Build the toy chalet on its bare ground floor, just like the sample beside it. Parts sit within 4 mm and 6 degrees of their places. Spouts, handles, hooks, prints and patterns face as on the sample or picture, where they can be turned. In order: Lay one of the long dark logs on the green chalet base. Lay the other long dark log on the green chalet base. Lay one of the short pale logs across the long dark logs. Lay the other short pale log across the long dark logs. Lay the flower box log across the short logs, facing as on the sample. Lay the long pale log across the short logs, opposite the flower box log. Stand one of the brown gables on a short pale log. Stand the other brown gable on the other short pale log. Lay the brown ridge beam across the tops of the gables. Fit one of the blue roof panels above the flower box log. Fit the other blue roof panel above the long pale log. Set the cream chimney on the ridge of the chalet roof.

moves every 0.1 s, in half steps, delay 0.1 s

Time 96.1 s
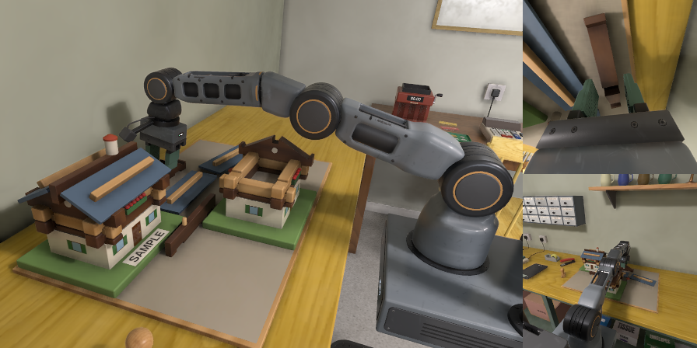C526 R444599453488599505410487542043e530551424

R502510499
R506502498
hold
hold
hold
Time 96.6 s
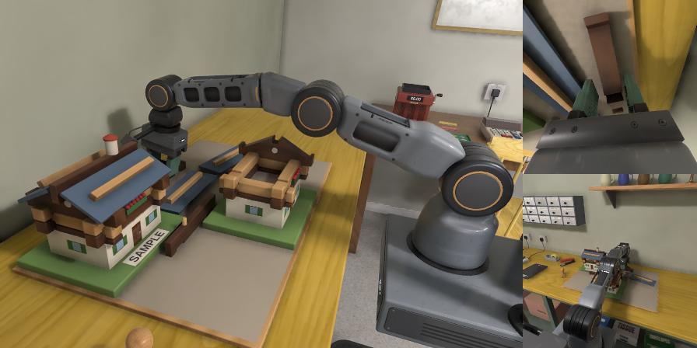C526 R444602453488599505410487542043e531549424

R500500500500500500460
R500500500500500500460
R500500500500500500460
hold
R500500500500500500463
hold
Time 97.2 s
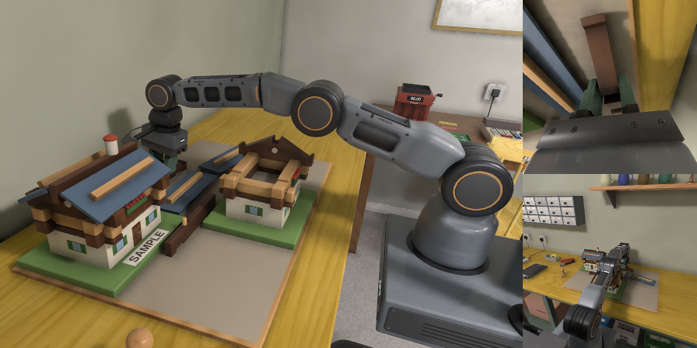C526 R444601453488599505410487542023e531549424

hold
hold
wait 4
R502480499500502500500
R503454498500508500500
R512422492497520499500
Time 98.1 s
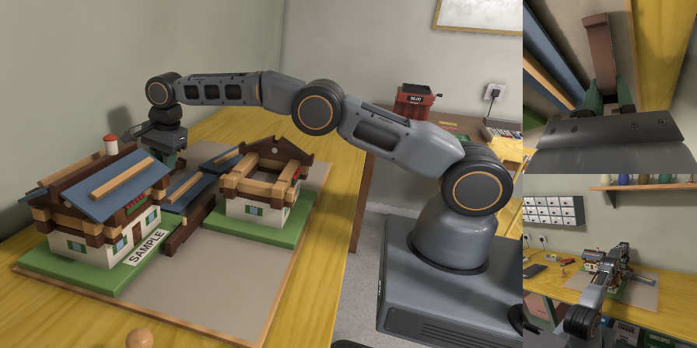C526 R445597453488599505412487545023e531548424

R521402484494534499500
R533394474494544499500
R547400462493552497500
R561418448493556497500
R575438436493558497500
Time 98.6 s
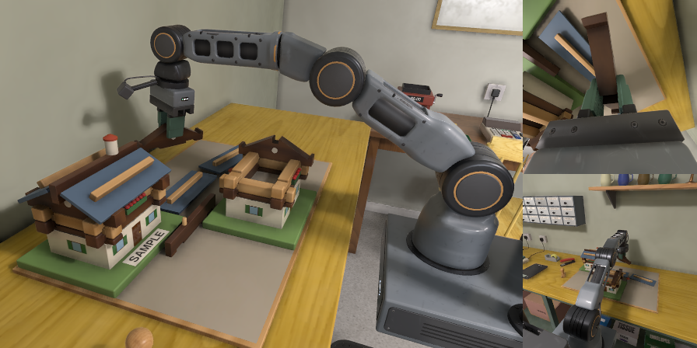C526 R455571444491600504439491579023e541526418

R585460430493560497500
R589478428492562495500
R591492426494560494500
R591502424494558494500
R591504424495556496500
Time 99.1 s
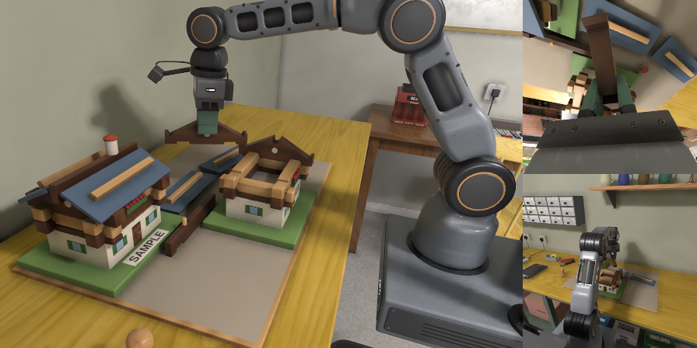C526 R479565424495600502491498600023e564504407

R591506424497554495500
R584510431497546495500
R570516440498536497500
R548522459498526497500
R526528478499516498500
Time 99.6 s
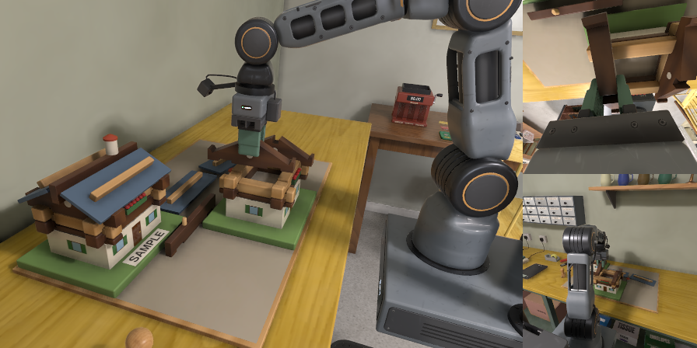C526 R500569407499600501531500595023e582496401

R509520492
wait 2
R500500500
hold
R500502500
R499506498
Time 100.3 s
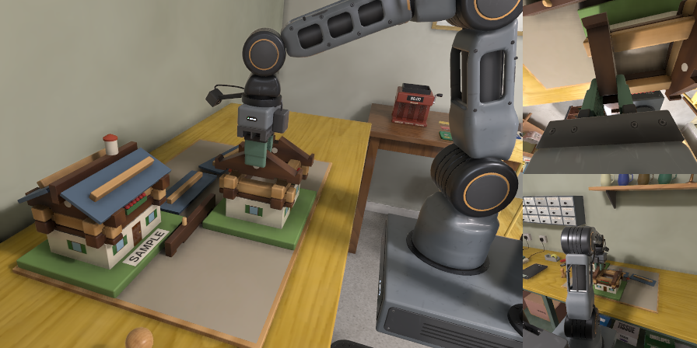C526 R501571406499600500533500594023e583496401

R499510498
R500512500
R501514502
R500514500
R500510500
